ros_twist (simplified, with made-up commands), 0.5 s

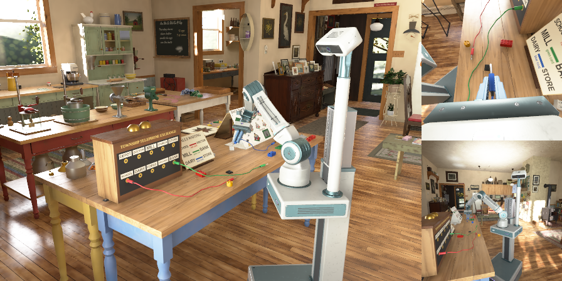R 300 -427 169, 42 51 -75, 77 -64 0, 12. Base. Camera 520 1578 746, -3 -96 -27, -100 3 -1

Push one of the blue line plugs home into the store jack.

twist: {linear: {x: 0.094, y: 0.186, z: 0.067}, angular: {x: -0.03, y: 0.02, z: -0.29}}
gripper: {position: 0.000}
cmd_vel: {linear: {x: 0.000, y: 0.000}, angular: {z: 0.000}}
